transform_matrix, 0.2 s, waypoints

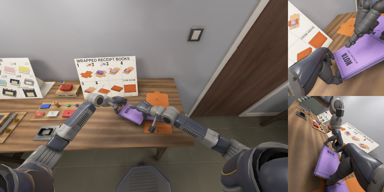R 459 14 69, 28 35 -89, 54 71 45, 74, tips 12 -16 121, 15 103 124, 6 43 74, -10 40 66, -21 38 60. L 523 117 27, -9 -15 -98, -84 55 0, 27, tips 17 -18 106, 16 -77 108, 6 -44 74, -10 -40 67, -22 -39 60. Base. Head -4 50. Camera 110 -5 651, 64 -5 -77, -7 -100 0
right matrix: -0.795 0.539 0.277 0.459 0.606 0.712 0.354 0.014 -0.006 0.449 -0.893 0.069; gripper: 0.074; thumb: 0.012 -0.016 0.121; index: 0.015 0.103 0.124; middle: 0.006 0.043 0.074; ring: -0.010 0.040 0.066; little: -0.021 0.038 0.060
left matrix: -0.541 -0.836 -0.094 0.523 -0.823 0.549 -0.145 0.117 0.173 -0.001 -0.985 0.027; gripper: 0.027; thumb: 0.017 -0.018 0.106; index: 0.016 -0.077 0.108; middle: 0.006 -0.044 0.074; ring: -0.010 -0.040 0.067; little: -0.022 -0.039 0.060
base: 0.000 0.000 0.000
head: -0.071 0.872

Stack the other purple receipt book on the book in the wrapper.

right matrix: -0.816 0.514 0.264 0.462 0.578 0.727 0.371 -0.021 -0.001 0.455 -0.890 0.071; gripper: 0.060; thumb: 0.016 -0.005 0.124; index: 0.015 0.105 0.123; middle: 0.006 0.044 0.074; little: -0.021 0.039 0.060
left matrix: -0.467 -0.881 -0.082 0.513 -0.867 0.474 -0.153 0.080 0.173 0.000 -0.985 0.028; gripper: 0.028; thumb: 0.021 -0.016 0.105; index: 0.016 -0.076 0.107; little: -0.021 -0.038 0.059
